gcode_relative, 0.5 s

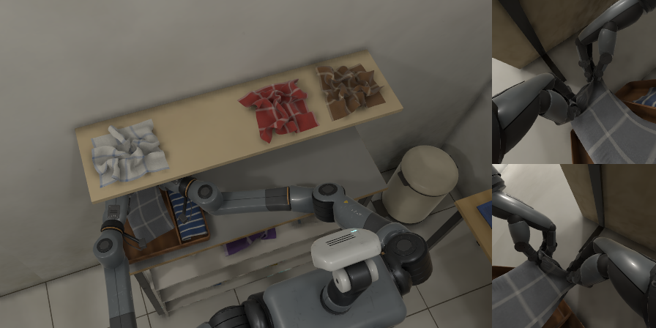R 625 302 142, 52 42 -74, 57 47 67, 0, tips 16 38 125, 24 51 125, 6 51 126, -13 48 121. L 610 383 113, 64 -22 -74, -70 23 -68, 0, tips 17 -43 122, 24 -57 125, 6 -55 124, -13 -50 121. Base. Camera -112 290 1501, 44 -18 -88, -34 -94 3

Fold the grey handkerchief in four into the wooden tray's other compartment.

T2 G91 G1 X0.0 Y-0.1 Z-0.3 A0.0 B0.0 C0.0 S0.3
